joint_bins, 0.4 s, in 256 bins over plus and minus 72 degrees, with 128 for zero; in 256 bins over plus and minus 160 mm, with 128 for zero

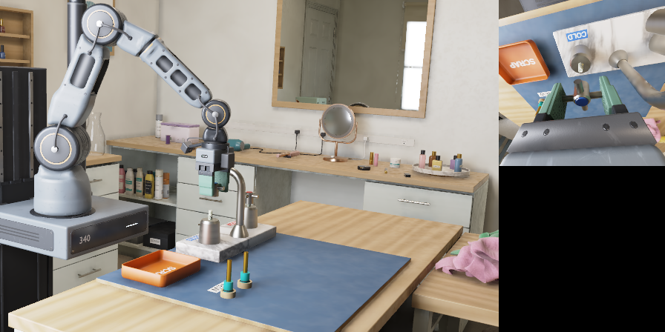R joints -28 12 120 0 48 29, 393 178 180, 1 0 -100, 1 100 0, 55. Torso joints 524. Base. Camera 1169 -1076 470, -47 87 -15, 87 48 5

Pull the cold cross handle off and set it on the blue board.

133 150 109 128 124 123 123 128 128 128 128
